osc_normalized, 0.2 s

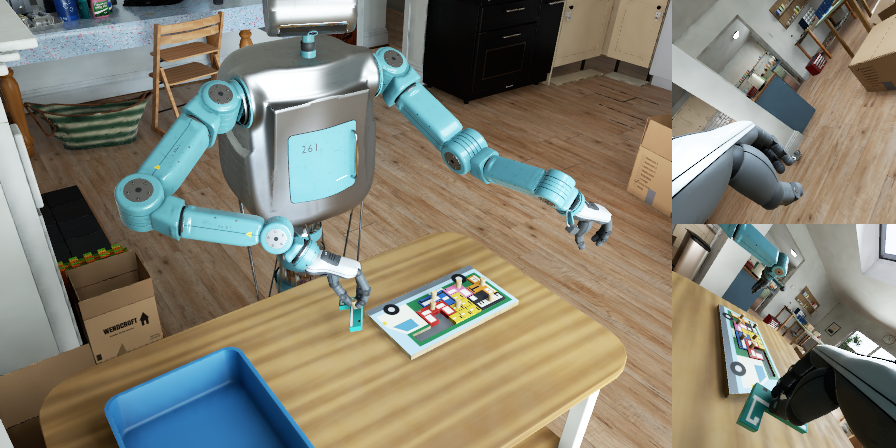R 493 -148 887, 21 21 -96, 68 67 30, 4, tips 15 37 124, 21 53 126, 4 58 125. L 634 449 895, -6 22 -97, -33 -92 -19, 25, tips 15 -27 124, 22 -67 125, 4 -67 126. Base. Camera 1288 -710 1706, -71 46 -54, 54 84 0

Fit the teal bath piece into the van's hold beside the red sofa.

[0.098, 0.147, -0.002, 0.001, 0.006, -0.231, 1.00, 0.000, 0.000, 0.000, 0.000, 0.000, 0.000, 0.000, 0.000, 0.000, 0.000, 0.000, 0.000, 0.000, 0.000, 0.000, 0.47, 0.000, 0.000, 0.000, 0.000, 0.000, 0.000, 0.000, 0.000, 0.000, 0.000, 0.000, 0.000]
